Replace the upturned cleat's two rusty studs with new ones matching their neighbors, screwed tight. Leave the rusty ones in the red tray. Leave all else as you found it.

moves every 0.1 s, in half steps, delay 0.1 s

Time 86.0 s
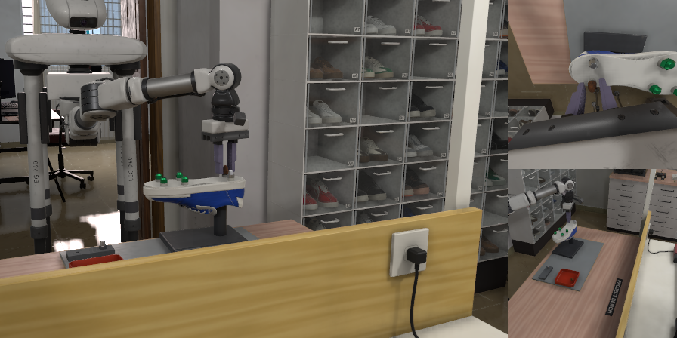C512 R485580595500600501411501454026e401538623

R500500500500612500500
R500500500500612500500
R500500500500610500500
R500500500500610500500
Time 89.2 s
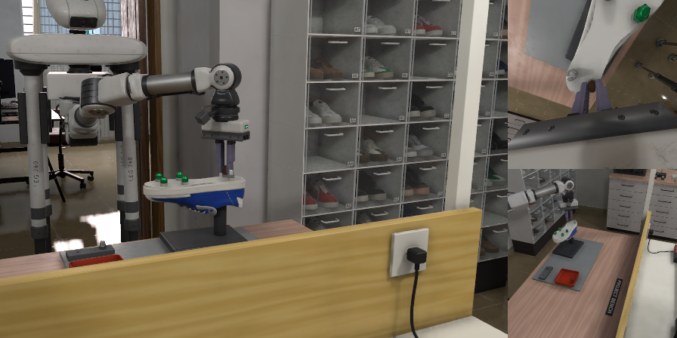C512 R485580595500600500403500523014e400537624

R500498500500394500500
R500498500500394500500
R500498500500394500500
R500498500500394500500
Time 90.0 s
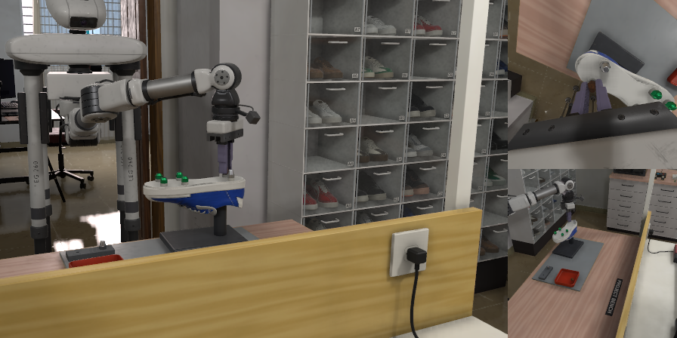C512 R485580595500600501479501402014e401541623

R500498500500394500500
R500498500500394500500
R501498501500394500500
R501498501499394499500
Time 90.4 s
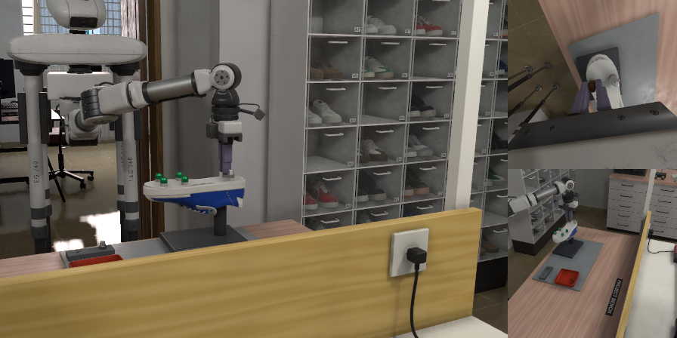C512 R485580595500600501555501416014e401542622

R500498500499394499500
R500498500500394500500
R500498500500394500500
R501498501500394500500
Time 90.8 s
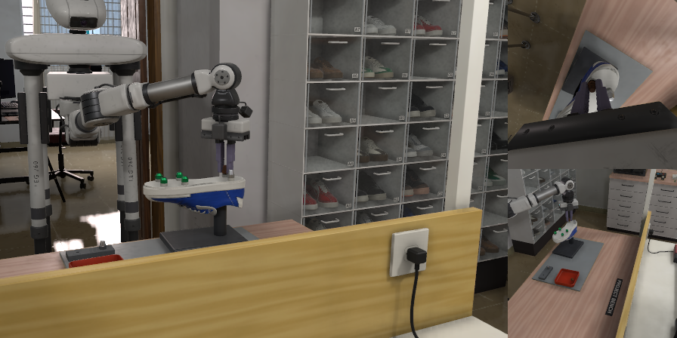C512 R485580595500600501598500481014e402544622

R501498501500398500500
R500498500500414500500
R500498500500434500512
R500498500500462500500
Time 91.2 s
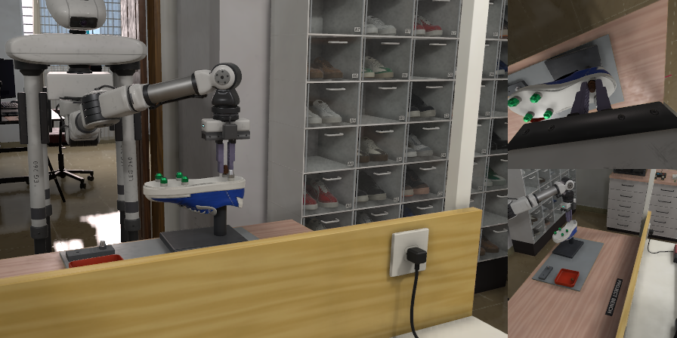C512 R485580595500600500590500543014e402544622

hold
hold
hold
hold
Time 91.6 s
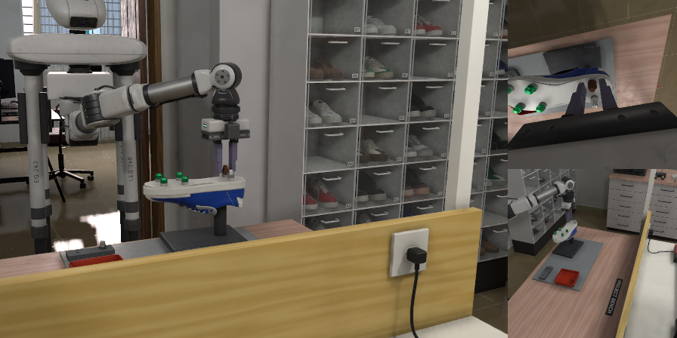C512 R485580595500600500587500548026e402544622

R500500500500504500500
R500500500500528500500
R499500501500558500500
R500502500500584500500
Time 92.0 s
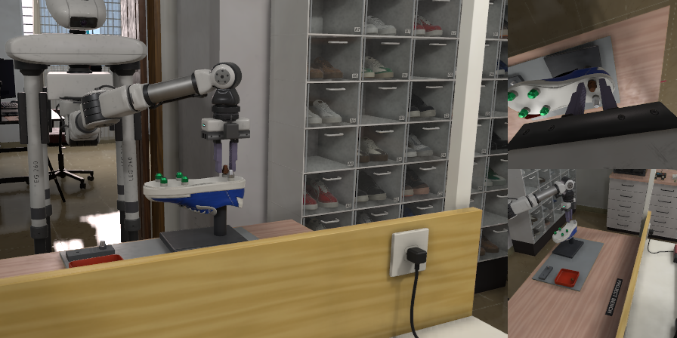C512 R485580595500600500596500528026e402544622

R500502500500600500500
R500500500499608499500
R500500500499610499500
R500500500500612500500
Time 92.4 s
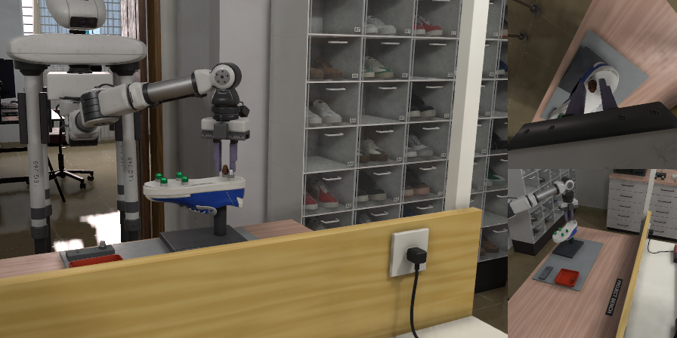C512 R485580595500600500588500453026e401543622

R500500500500612500500
R500498500500610500500
R500500500501610499500
R500500500500610500500
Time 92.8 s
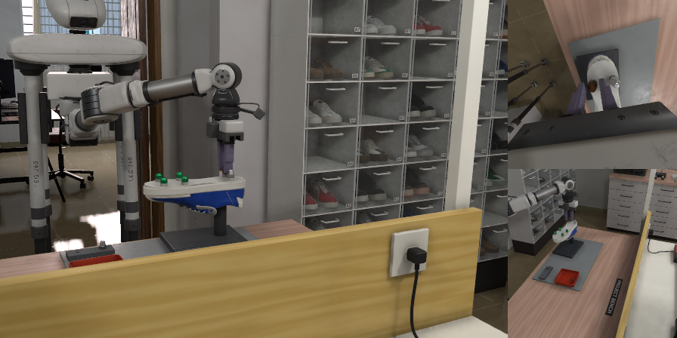C512 R485580595500600501524501403026e401541623

R500500500500610500500
R500500500499610499500
R499500499500610500500
R500500500500612500500
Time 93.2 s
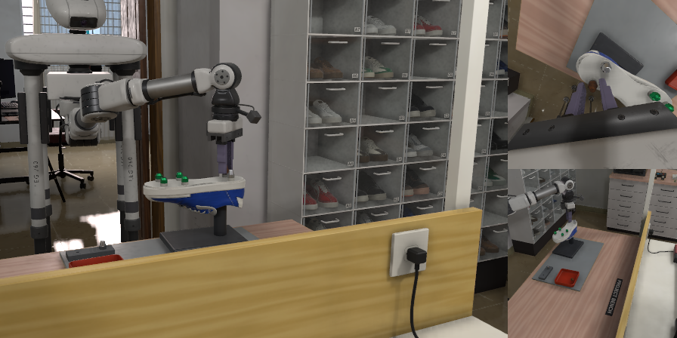C512 R485580595500600500445500416026e401540623

R501500501500612500500
R500500500500610500500
R500500500500610500500
R500500500500610500500
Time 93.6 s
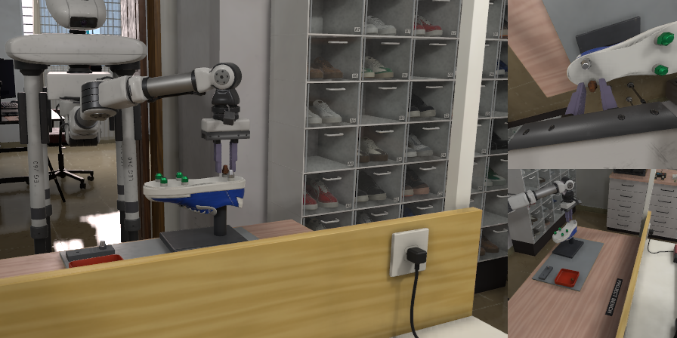C512 R485580595500600500401500484026e401538624

R500500500500610500500
R500500500500610500500
R500500500500610500500
R500500500500610500500
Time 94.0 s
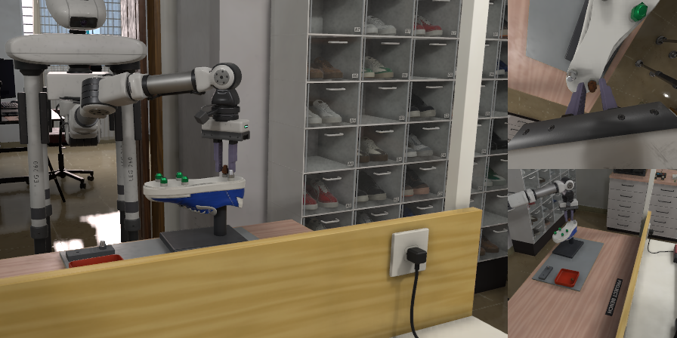C512 R485580595500600500421500562026e401535625

R500500500500608500500
R500500500500598500500
R500500500500584500500
R500500500500562500500
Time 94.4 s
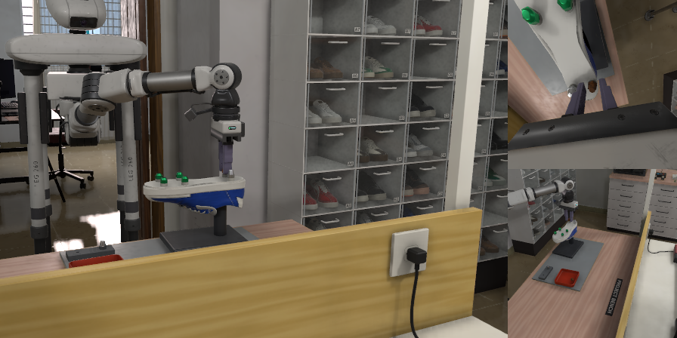C512 R485580595500600500482500598026e401533626

R500500500500540500500
R500500500500520500500
hold
R499500501500502500500
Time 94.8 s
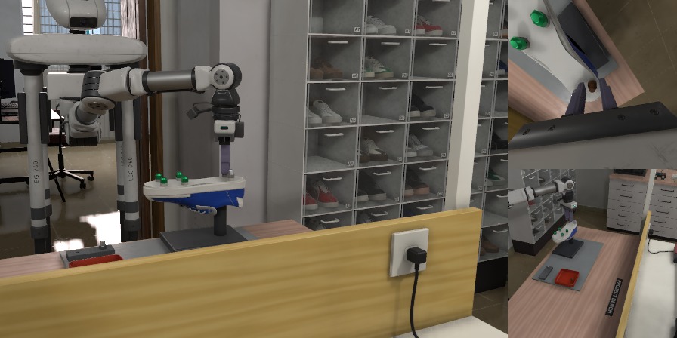C512 R485580595500600500502500600026e401533626

R499500501500500500474
R500500500
hold
hold
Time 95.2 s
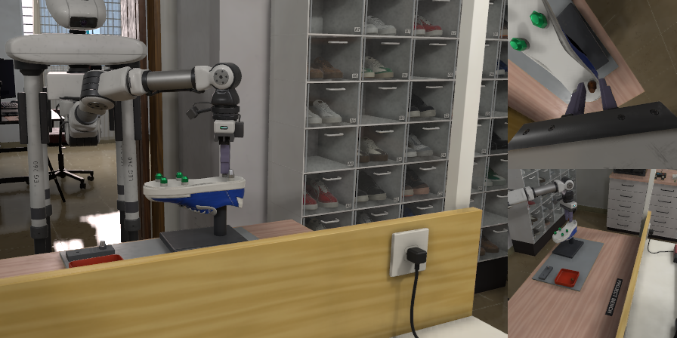C512 R485580595500600500502500600026e401533626

hold
hold
hold
hold
R500500500500472500500
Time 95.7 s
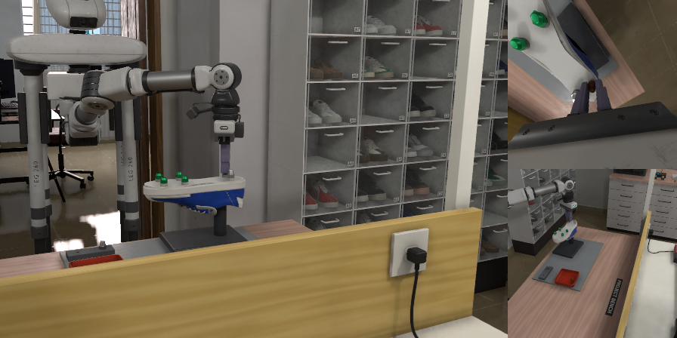C512 R485580595500600500502500600014e401533626

R500500500500440500500
R500498500500414500500
R500498500500398500500
R500498500500392500500
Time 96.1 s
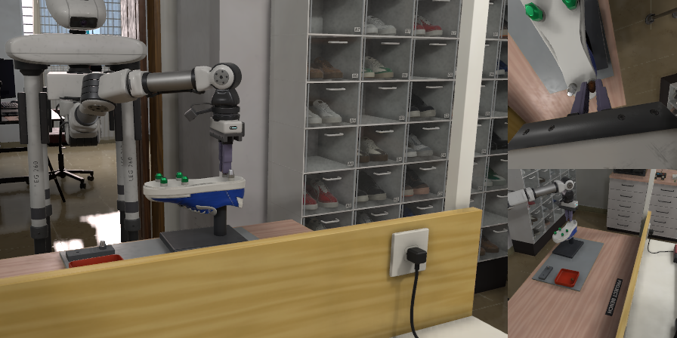C512 R485580595500600500445500584014e401535625

R500498500500390500500
R500498500500390500500
R500498500500390500500
R500496500500390500500
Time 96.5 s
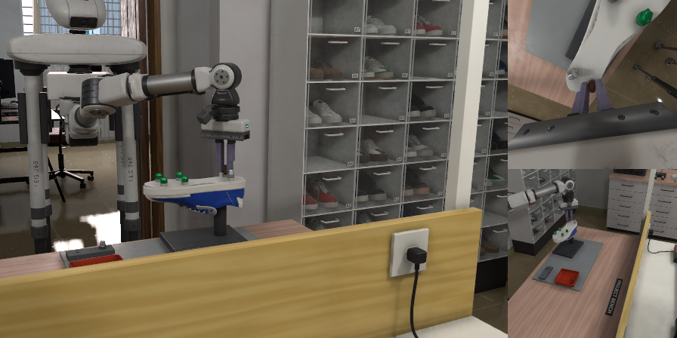C512 R485580595500600500401500517014e401537624

R500496500500390500500
R500496500500388500500
R500496500500388500500
R500496500500390500500
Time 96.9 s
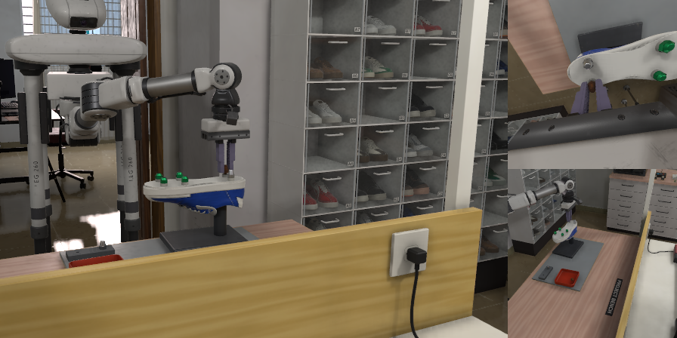C512 R485580595500600501421500439014e401539623

R500496500500390500500
R500494500500390500500
R500494500500390500500
R500494500500390500500
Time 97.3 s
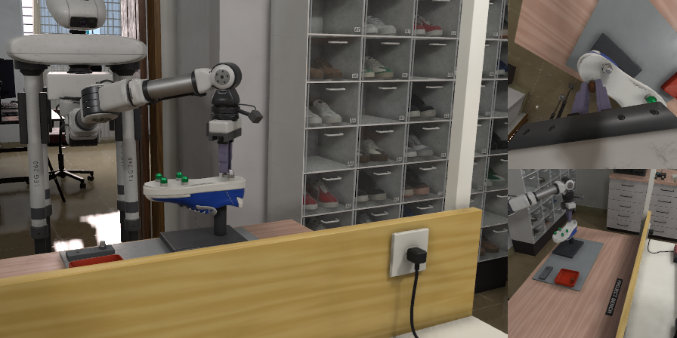C512 R485580595500600501491501400014e401541623

R500494500499392499500
R500494500499408499500
R500494500500430500500
R499500501501462501500
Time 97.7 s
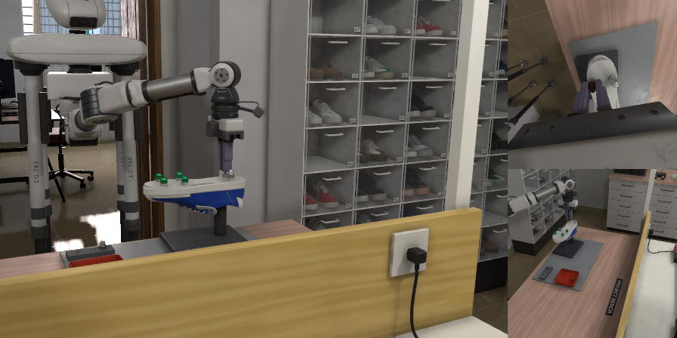C512 R485579595501600500556500417014e401542622

R500502500500486500500
R500500500500498500500
hold
hold
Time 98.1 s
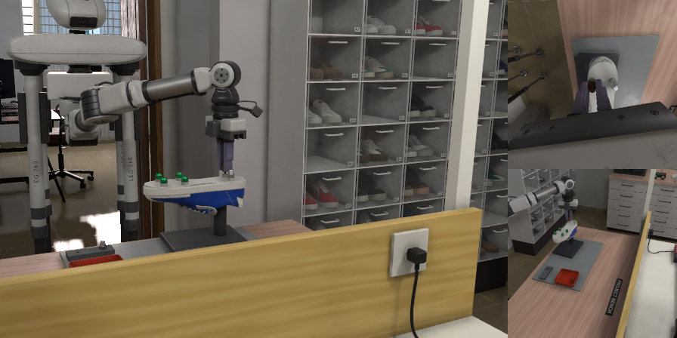C512 R485579595500600500561500420014e401542622

R501500501500518500500
R500498500500540500500
R500496500500558500500
R500494500500566500500
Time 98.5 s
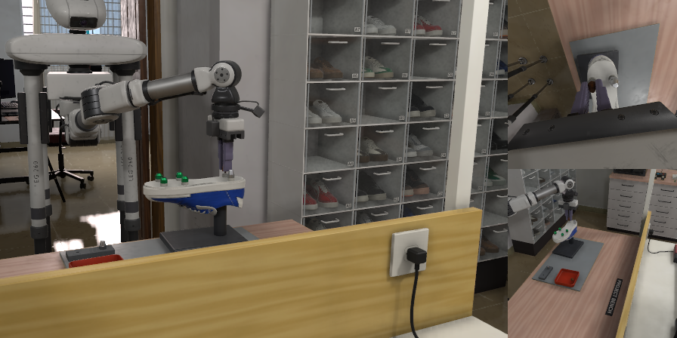C512 R485578595500600501538500407014e402541623

R500486500500554500500
R497476497500538500500
R486462486499530499500
R472452471494530497500
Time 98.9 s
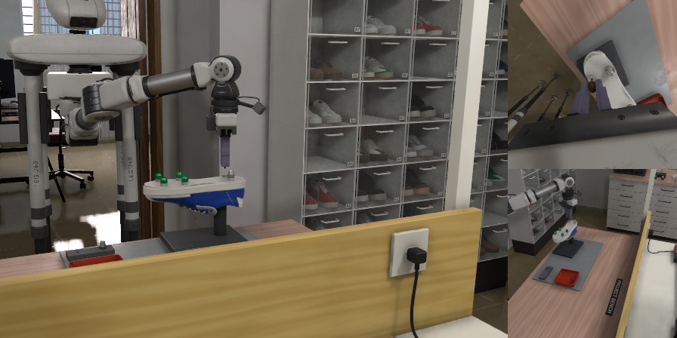C512 R484573593501600500506500400014e401538624

R453456454490528493500
R439468436486524488500
R431484425483522483500
R430494423482522481500
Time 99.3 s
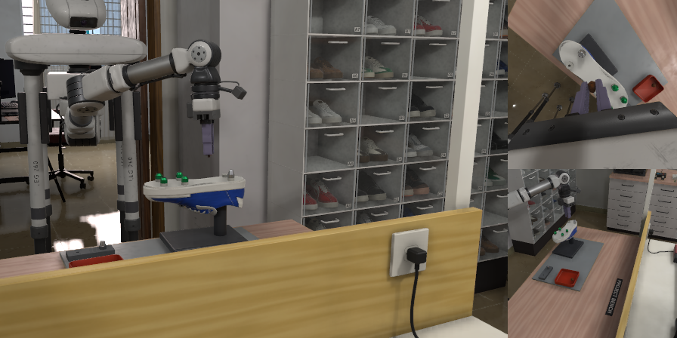C512 R471566581508599490486491401014e387534620

R430504423481520483500
R431512425481520480500
R431520425482520478500
R431526425482520478500
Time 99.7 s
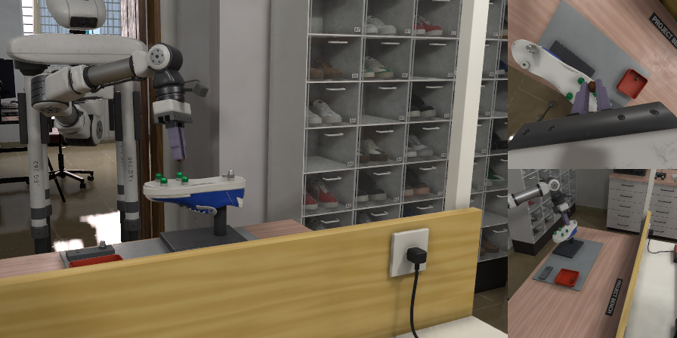C512 R456568564520594474468481407014e365535617

R432532426482518478500
R435536429484518477500e414538497
R437542431485518476500e418548498
R439548433484518474500
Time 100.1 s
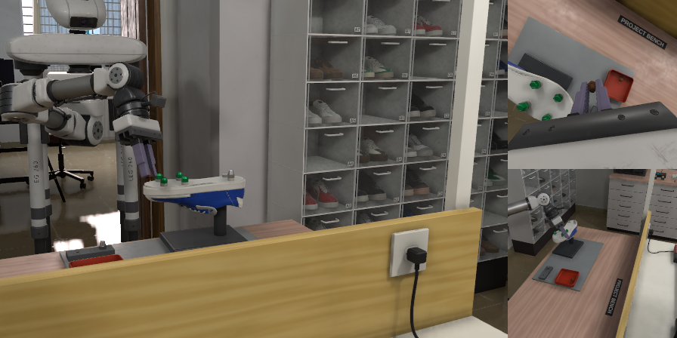C512 R442576548531586459452477416014e347543616

R443554438484518474500
R446560441485516473500
R452570447488516473500
R457578452488516473500
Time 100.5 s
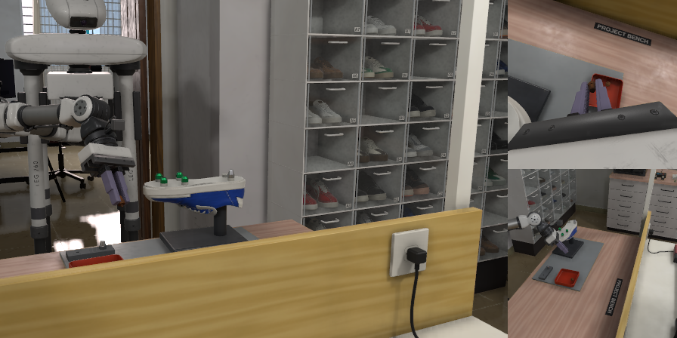C512 R430590535540573445437479425014e332556618

R467584462489516471500
R474586470494516473500
R485580481502518476500
R492566491508518479500
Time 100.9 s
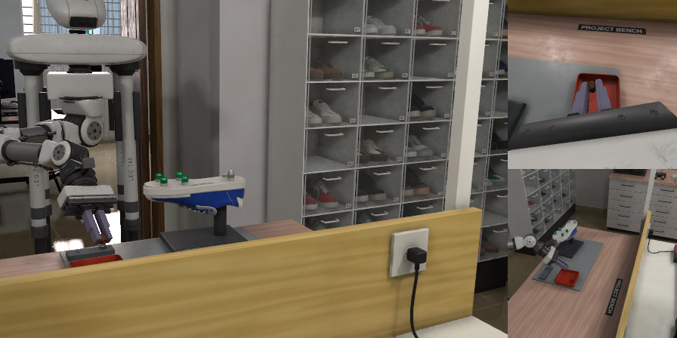C512 R424608529546562437425490435014e325573620

R496544496507514485500
R499524499506510489500
R500508500506506494500
hold
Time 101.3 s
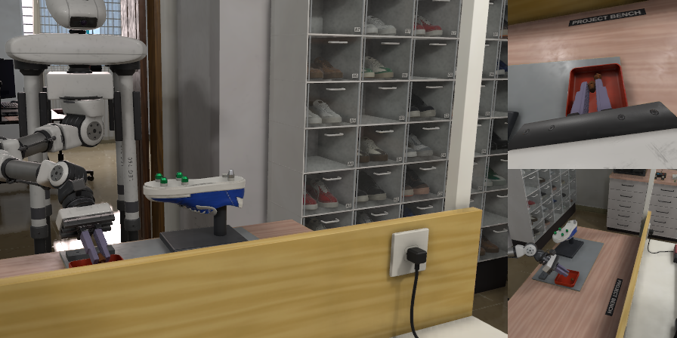C512 R424614528547561436419500441014e324579620

hold
hold
R499504501
R499508501
R499510501
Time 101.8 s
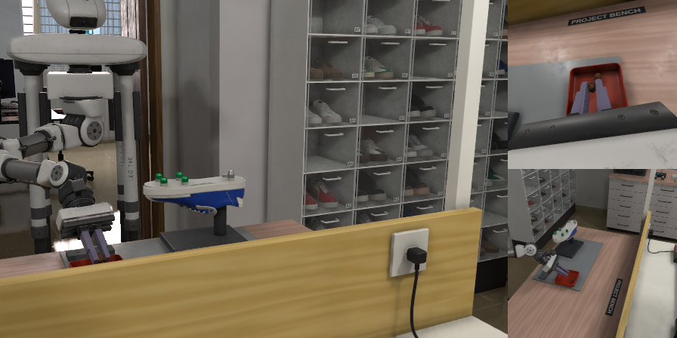C512 R424615529546562437419500441014e324580621

R499510501
R497510500
R497510500
R499510501
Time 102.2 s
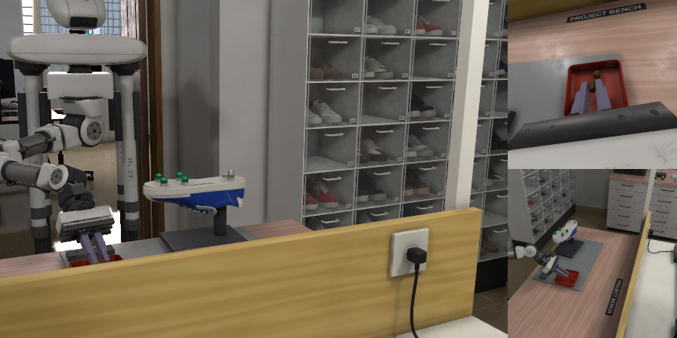C512 R423617529546562437419500441014e324581621

R501510501
R500510500
R500512500
R500510500
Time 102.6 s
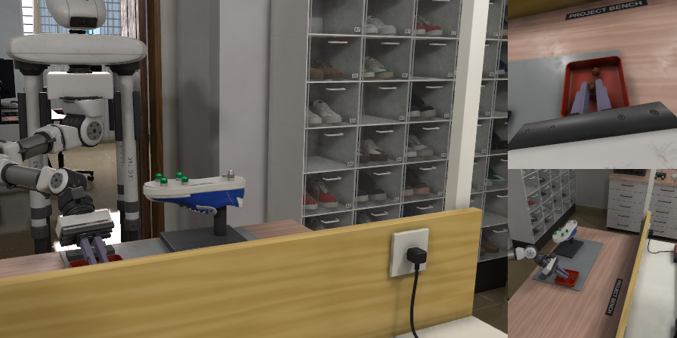C512 R423619529546562437419500441014e324582621

R500510500
R500512500
R500500500
hold
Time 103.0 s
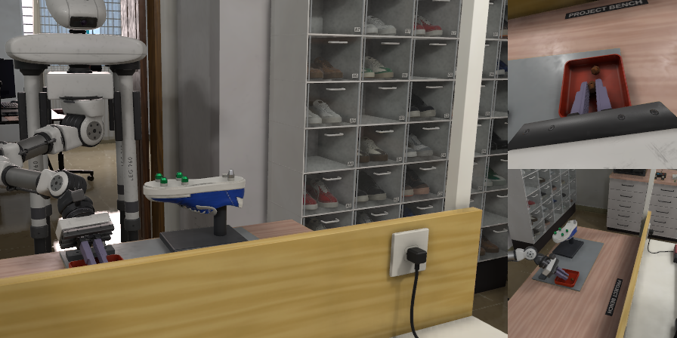C512 R423620529547561436419500441014e324583621

hold
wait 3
R500500500500500500512
hold
hold
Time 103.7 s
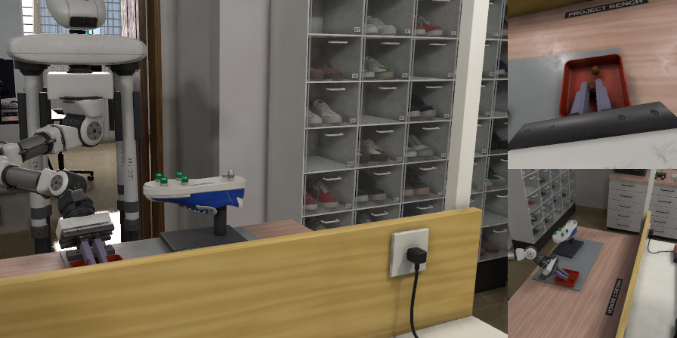C512 R423620529546562437419500441014e324583621

hold
hold
hold
R500490500
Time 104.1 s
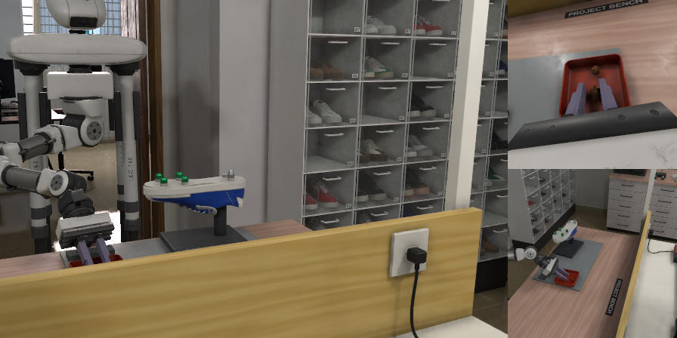C512 R423620529546562437419500441026e324583621

R500478500
R497466506507502504500
R495462513515502507500
R495468524522504512500
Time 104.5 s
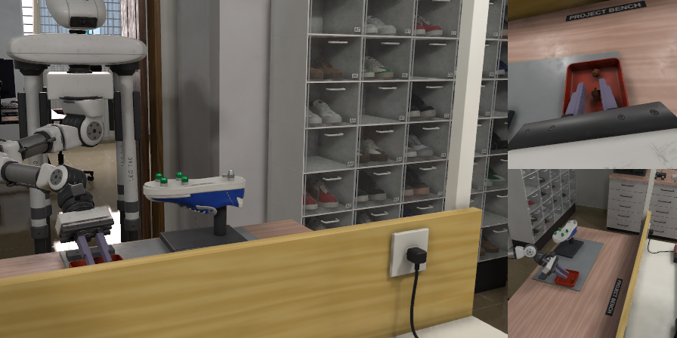C512 R423614530545565438419501442026e325577620

R492480532529504516503
R491486537531504518500
R492488541531504518504
R491492542529506519500
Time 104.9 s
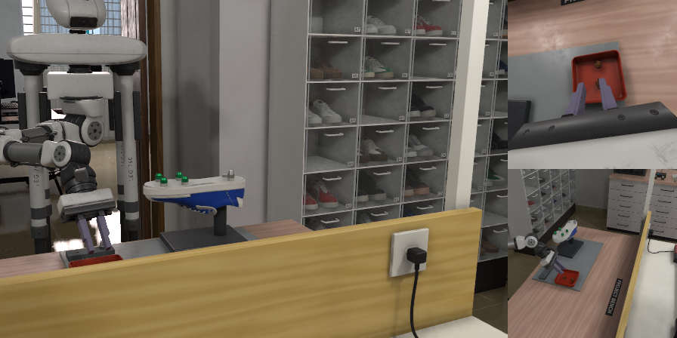C512 R421610537535581453417503444030e329567618

R489492544529506519500
R490494545529504519500
R489494544529504519500
R489496544529506519500
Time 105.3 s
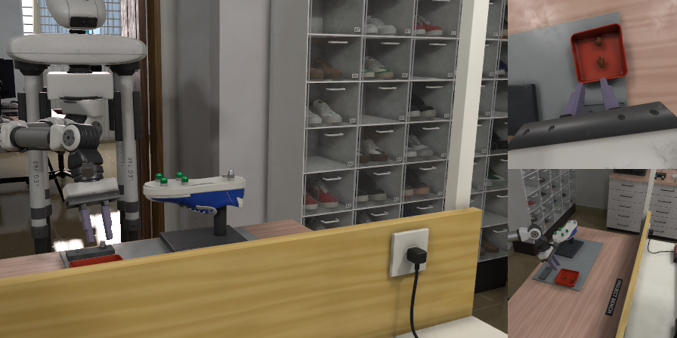C512 R419608546521593471415503448030e334560616

R489498546529506519503
R489498546529506519500
R490500545526506519500
R491506539521504516500
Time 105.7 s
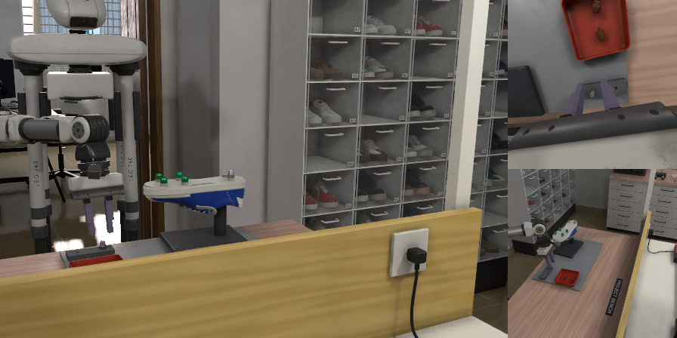C512 R417608556507599491412502453033e341556615

R494510531512502510500
R495510518507502504500
R498508507
hold
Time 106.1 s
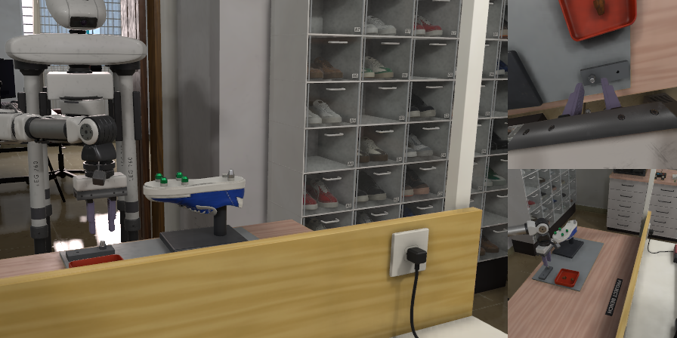C512 R415609562500600500411500454033e341556614

hold
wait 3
R501508499
R501516499500502500494
R501528499
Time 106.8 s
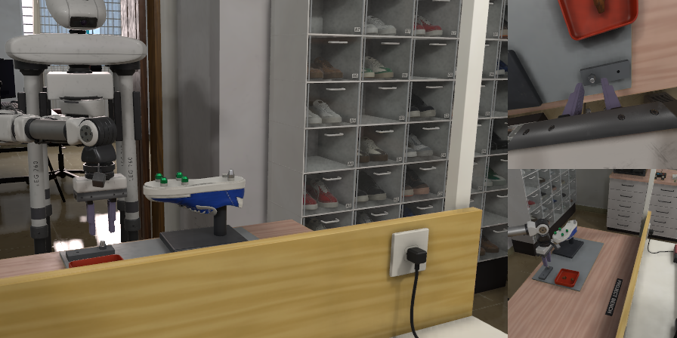C512 R416611562500600500411500455033e342557614

R500534500500504500500
R500532500
R500524500
R500514500
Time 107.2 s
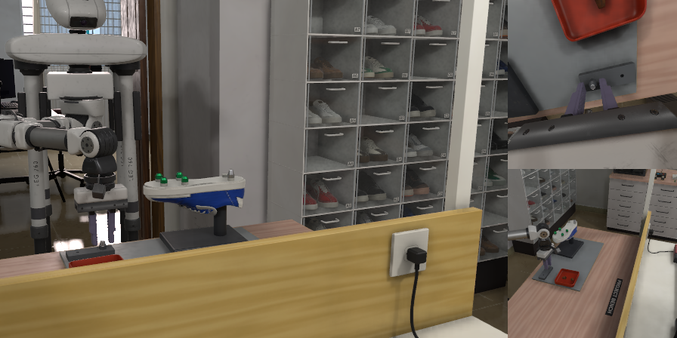C512 R416617562500600500410500457027e341560614

hold
hold
R500500500500500500473
hold
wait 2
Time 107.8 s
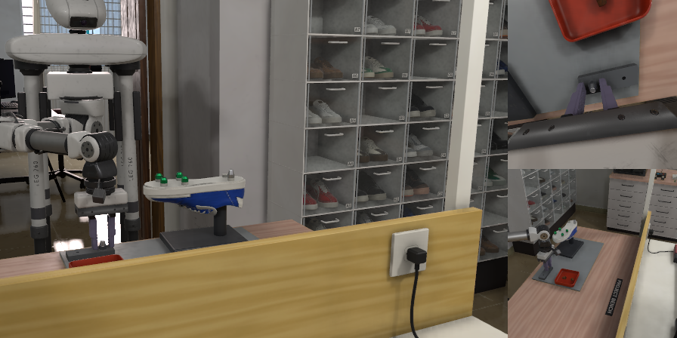C512 R416618562500600500410500457027e341561614

hold
hold
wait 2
R500492500
R500480500500498500500
